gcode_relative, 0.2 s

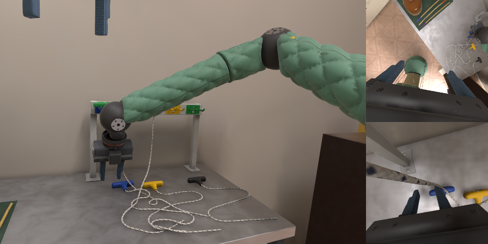R 829 -426 861, 26 -22 -94, -63 -78 0, 39. L 633 -114 1249, 0 0 -100, 0 -100 0, 110. Camera 305 162 1172, 43 -89 -16, -89 -45 7

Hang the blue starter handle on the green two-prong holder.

T1 G91 G1 X-8.3 Y-10.4 Z-3.0 A-0.1 B-0.3 C0.0 S63.9
T2 G91 G1 X-0.5 Y0.5 Z0.3
